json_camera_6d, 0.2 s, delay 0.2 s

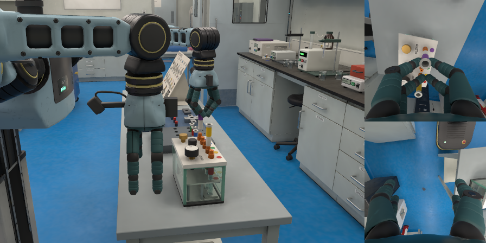R -61 78 587, 0 95 32, -6 -32 95, 112, tips 19 -66 131, 19 66 131, -19 66 131, -19 -66 131. L 65 -29 1047, 0 95 32, 94 -11 33, 9, tips 19 13 131, 19 -13 131, -19 -6 128, -19 8 128. Base. Camera 540, 0 -95 -32
{"right": {"position": [-0.061, 0.078, 0.587], "rotation": [-0.998, 0.016, -0.063, -0.065, -0.320, 0.945], "gripper": 0.112, "thumb": [0.019, -0.066, 0.131], "index": [0.019, 0.066, 0.131], "middle": [-0.019, 0.066, 0.131], "ring": [-0.019, -0.066, 0.131]}, "left": {"position": [0.065, -0.029, 1.047], "rotation": [-0.352, -0.299, 0.887, 0.936, -0.112, 0.333], "gripper": 0.009, "thumb": [0.019, 0.013, 0.131], "index": [0.019, -0.013, 0.131], "middle": [-0.019, -0.006, 0.128], "ring": [-0.019, 0.008, 0.128]}, "base": [0.000, 0.000, 0.000]}

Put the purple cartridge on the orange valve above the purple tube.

{"right": {"position": [-0.061, 0.078, 0.588], "rotation": [-0.998, 0.017, -0.063, -0.065, -0.319, 0.946], "gripper": 0.112, "thumb": [0.019, -0.066, 0.131], "index": [0.019, 0.066, 0.131], "middle": [-0.019, 0.066, 0.131], "ring": [-0.019, -0.066, 0.131]}, "left": {"position": [0.064, -0.027, 1.050], "rotation": [-0.352, -0.299, 0.887, 0.936, -0.112, 0.334], "gripper": 0.000, "thumb": [0.019, 0.007, 0.129], "index": [0.019, -0.004, 0.127], "middle": [-0.019, -0.004, 0.127], "ring": [-0.019, 0.006, 0.127]}, "base": [0.000, 0.000, 0.000]}
